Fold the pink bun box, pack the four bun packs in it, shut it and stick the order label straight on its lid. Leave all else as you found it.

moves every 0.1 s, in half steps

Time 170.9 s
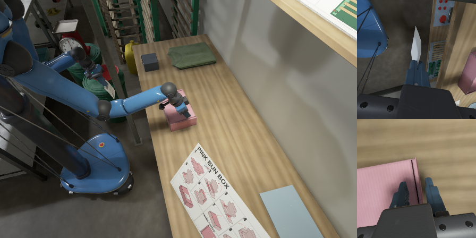C553 R511710414538591513532500405032e412672390 L385710471536593493593464507000e289681474

R511500481 L624482449495496473500
R512498477 L625476453497494473500
R512498477 L625472458499492474500
R512498477 L627472460500492477500
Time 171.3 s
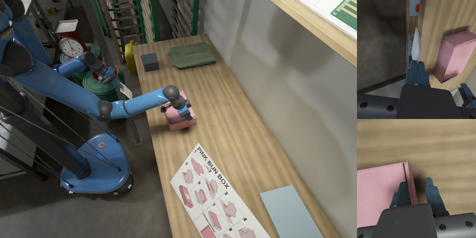C553 R514710408538591513532500405032e413671388 L416705460555583495583446513000e307685475

R514498478 L626470462502492477500
R514498478 L626470462504490478500
R512498479 L624472461504490478500
L622476461504490478500
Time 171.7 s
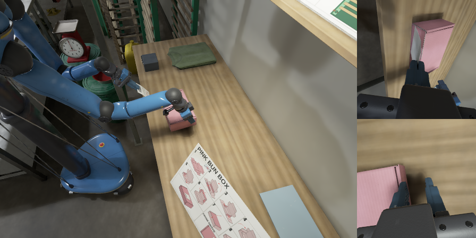C553 R517710404538591513532500405032e416670386 L444699452568574501572433517000e329684471

R501498496 L620478460505490479500
L618484459505490480500
L614490460505492480500
L610496460506494483500
